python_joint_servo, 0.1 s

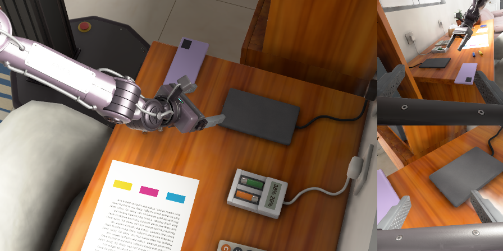R joints 29 65 -60 77 -26 28 -141, 525 -310 80, 45 66 -60, 83 -56 1, 94. L joints 22 71 -80 110 19 32 -154, 392 107 190, 43 -90 -7, -86 -39 -33, 110. Torso joints 789. Camera 724 -1030 1333, -15 46 -88, 95 32 0
right.servo_j([0.506, 1.133, -1.043, 1.348, -0.457, 0.485, -2.462])
right.gripper.move(0.094)
left.servo_j([0.392, 1.235, -1.401, 1.923, 0.336, 0.561, -2.692])
left.gripper.move(0.110)
torso.move(0.789)

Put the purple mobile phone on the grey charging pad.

right.servo_j([0.561, 1.125, -1.110, 1.361, -0.546, 0.539, -2.575])
